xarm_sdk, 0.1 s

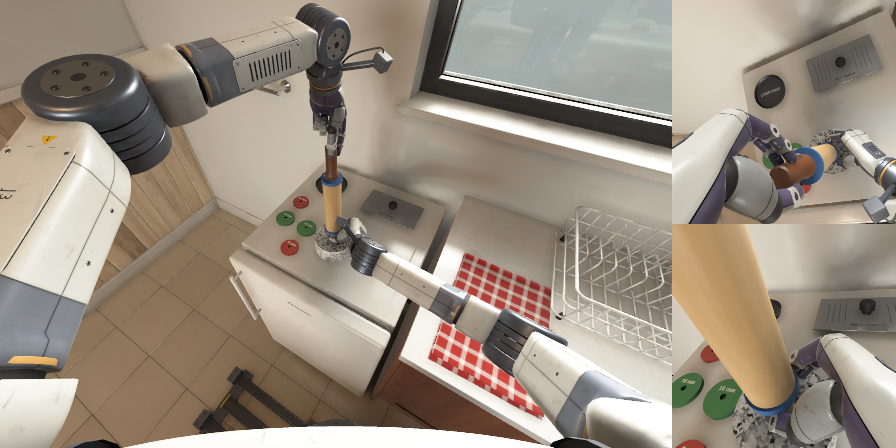R 644 2 73, 38 64 -67, 86 -51 0, 21, tips 14 27 125, 23 62 126, 6 63 125, -10 43 56, -22 42 51. L 645 5 367, -40 9 -91, -89 18 41, 23, tips 16 -28 124, 24 -63 125, 6 -68 125, -10 -42 57, -22 -42 51. Base. Head 0 49. Camera 128 0 715, 65 0 -76, 0 -100 0
right.set_servo_cartesian([643.7, 1.7, 72.8, -180.0, -48.2, 59.2])
right.set_gripper_position(185)
right.move_thumb(14.3, 26.8, 124.7)
right.move_index(23.0, 61.9, 125.6)
right.move_middle(6.0, 63.5, 124.8)
right.move_ring(-10.0, 43.2, 55.7)
right.move_little(-21.9, 42.0, 50.9)
left.set_servo_cartesian([644.9, 5.4, 366.8, 155.8, 0.5, -101.7])
left.set_gripper_position(202)
left.move_thumb(15.8, -27.8, 124.1)
left.move_index(24.0, -62.9, 125.0)
left.move_middle(6.0, -68.2, 124.9)
left.move_ring(-10.2, -41.6, 56.7)
left.move_little(-21.7, -41.5, 51.2)
base.move(0.0, 0.0, 0.0)
head.move(-0.2, 49.4)

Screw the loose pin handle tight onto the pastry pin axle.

right.set_servo_cartesian([643.5, 0.5, 72.6, -180.1, -48.2, 59.3])
right.set_gripper_position(53)
right.move_thumb(14.7, 42.8, 120.5)
right.move_index(22.6, 54.1, 123.2)
right.move_middle(6.7, 58.4, 123.6)
right.move_ring(-10.3, 42.7, 55.7)
right.move_little(-21.2, 41.2, 50.8)
left.set_servo_cartesian([644.5, 4.6, 366.8, 155.6, -0.1, -133.7])
left.set_gripper_position(70)
left.move_thumb(13.8, -38.8, 121.1)
left.move_index(23.0, -58.9, 124.0)
left.move_middle(6.0, -60.7, 122.2)
left.move_ring(-10.1, -42.1, 56.2)
left.move_little(-21.5, -42.0, 50.6)
base.move(-0.1, 0.0, 0.0)
